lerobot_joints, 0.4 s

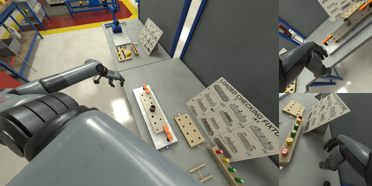R joints -35 66 20 94 103 -53 -56, 351 -580 132, -1 1 -100, 89 46 0, 45, tips 16 16 123, 26 78 124, 6 78 124, -13 40 67. L joints -32 67 11 116 87 -49 -40, 397 427 145, 0 0 -100, -76 65 0, 40, tips 17 -19 123, 26 -75 124, 6 -75 124, -13 -40 67. Torso joints 836. Base. Camera 109 39 728, 46 31 -83, 56 -83 0
{"right_j1.pos": -35.3, "right_j2.pos": 66.1, "right_j3.pos": 20.3, "right_j4.pos": 94.5, "right_j5.pos": 102.6, "right_j6.pos": -52.7, "right_j7.pos": -55.7, "right_grip.pos": 47, "right_thumb_x.pos": 16.4, "right_thumb_y.pos": 15.9, "right_thumb_z.pos": 122.8, "right_index_x.pos": 26.4, "right_index_y.pos": 77.9, "right_index_z.pos": 124.3, "right_middle_x.pos": 5.6, "right_middle_y.pos": 77.8, "right_middle_z.pos": 124.3, "right_ring_x.pos": -13.1, "right_ring_y.pos": 40.5, "right_ring_z.pos": 66.8, "left_j1.pos": -31.6, "left_j2.pos": 66.7, "left_j3.pos": 10.6, "left_j4.pos": 116.2, "left_j5.pos": 87.2, "left_j6.pos": -48.9, "left_j7.pos": -39.7, "left_grip.pos": 41, "left_thumb_x.pos": 16.6, "left_thumb_y.pos": -18.8, "left_thumb_z.pos": 122.9, "left_index_x.pos": 26.1, "left_index_y.pos": -74.9, "left_index_z.pos": 124.3, "left_middle_x.pos": 5.6, "left_middle_y.pos": -74.9, "left_middle_z.pos": 124.4, "left_ring_x.pos": -13.1, "left_ring_y.pos": -40.3, "left_ring_z.pos": 66.7, "t1.pos": 836.4, "forward.pos": 0.0, "left.pos": 0.0, "turn_left.pos": 0.0}

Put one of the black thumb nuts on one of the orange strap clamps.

{"right_j1.pos": -22.2, "right_j2.pos": 65.4, "right_j3.pos": 13.8, "right_j4.pos": 72.5, "right_j5.pos": 98.9, "right_j6.pos": -47.9, "right_j7.pos": -48.9, "right_grip.pos": 48, "right_thumb_x.pos": 16.6, "right_thumb_y.pos": 16.3, "right_thumb_z.pos": 122.9, "right_index_x.pos": 26.4, "right_index_y.pos": 77.9, "right_index_z.pos": 124.3, "right_middle_x.pos": 5.6, "right_middle_y.pos": 77.8, "right_middle_z.pos": 124.3, "right_ring_x.pos": -13.1, "right_ring_y.pos": 40.5, "right_ring_z.pos": 66.9, "left_j1.pos": -31.5, "left_j2.pos": 66.7, "left_j3.pos": 10.6, "left_j4.pos": 116.2, "left_j5.pos": 87.2, "left_j6.pos": -48.9, "left_j7.pos": -39.7, "left_grip.pos": 42, "left_thumb_x.pos": 16.7, "left_thumb_y.pos": -18.8, "left_thumb_z.pos": 122.9, "left_index_x.pos": 26.3, "left_index_y.pos": -75.7, "left_index_z.pos": 124.3, "left_middle_x.pos": 5.6, "left_middle_y.pos": -75.4, "left_middle_z.pos": 124.3, "left_ring_x.pos": -13.1, "left_ring_y.pos": -40.3, "left_ring_z.pos": 66.8, "t1.pos": 836.6, "forward.pos": 0.0, "left.pos": 0.0, "turn_left.pos": 0.0}
